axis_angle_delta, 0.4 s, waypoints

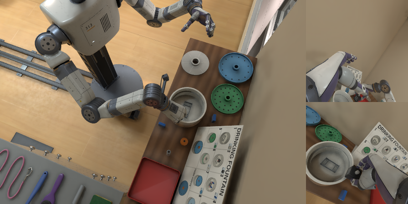R 644 -35 157, 0 0 -100, 93 38 0, 18, tips 15 24 124, 16 70 125, 7 45 62, -10 42 56, -22 42 51. L 485 255 354, 29 -96 5, -86 -28 -42, 96, tips 15 12 123, 21 -106 124, 4 -106 125, -13 -107 122, -28 -104 102. Base. Camera 800 -304 1177, -26 22 -94, 73 69 -4

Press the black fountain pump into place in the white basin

right position: -0.1 8.5 -1.3; rotation: 0.65 -0.19 -0.73 0.6; gripper: 0.3; thumb: 0.2 2.0 -0.5; index: 0.2 -1.9 -0.5; middle: 0.0 -0.1 0.1; ring: 0.0 0.0 0.0; little: 0.0 0.0 0.0
left position: 0.0 0.0 0.0
base: 0.0 0.0 0.0
